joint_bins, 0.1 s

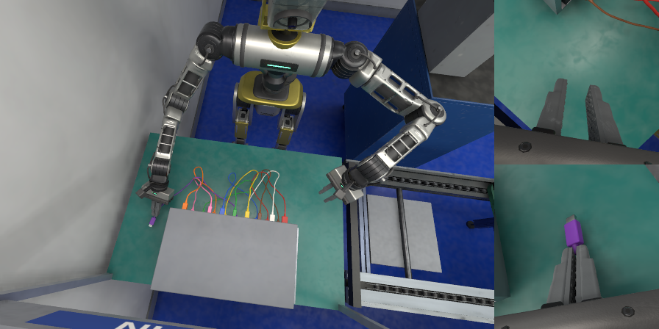R joints 16 32 -11 83 19 -50 20, 574 -389 29, 71 -13 -70, -18 -98 0, 3. L joints 69 64 -68 112 86 -76 -10, 445 232 192, 19 -28 -94, -82 -57 0, 22. Torso joints 455. Base. Camera 666 -43 971, -35 -1 -94, -14 99 4

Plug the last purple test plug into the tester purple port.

127 126 130 127 120 127 135 0 128 128 128 128 128 128 128 51 128 128 128 128
